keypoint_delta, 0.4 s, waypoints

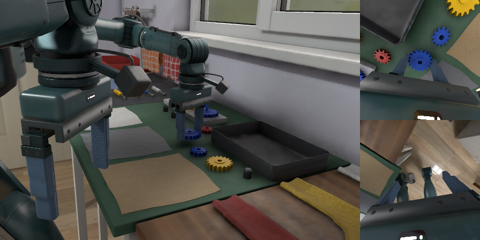R -118 197 346, 0 100 0, -23 0 -97, 110. L 35 295 781, 0 100 0, -69 1 -72, 56. Base. Camera 327, 1 32 95, 100 -3 0

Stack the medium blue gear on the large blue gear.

L500440510507500508493500492 B500500500
